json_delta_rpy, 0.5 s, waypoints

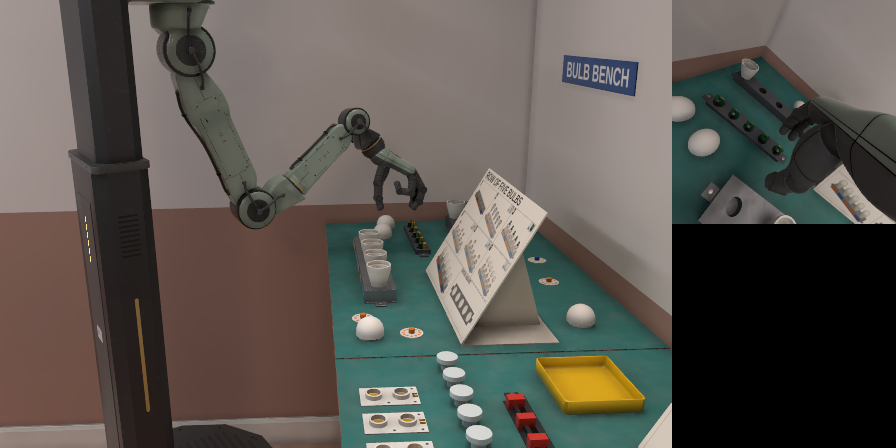R 615 -91 135, -1 0 -100, 92 -39 -1, 72, tips 19 10 149, 31 102 150, 8 102 150, -14 48 79. Base. Camera -460 -1529 593, 50 82 -28, 85 -53 -2

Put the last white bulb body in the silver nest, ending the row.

{"arm": {"position": {"x": 183.2, "y": 51.1, "z": -0.8}, "rotation": {"roll": 0.2, "pitch": -0.4, "yaw": 11.9}, "thumb": {"thumb_x": 0.1, "thumb_y": -0.3, "thumb_z": 0.0}, "index": {"index_x": 0.0, "index_y": 0.2, "index_z": 0.0}, "middle": {"middle_x": 0.0, "middle_y": 0.2, "middle_z": 0.0}, "ring": {"ring_x": 0.0, "ring_y": 0.0, "ring_z": 0.1}}}
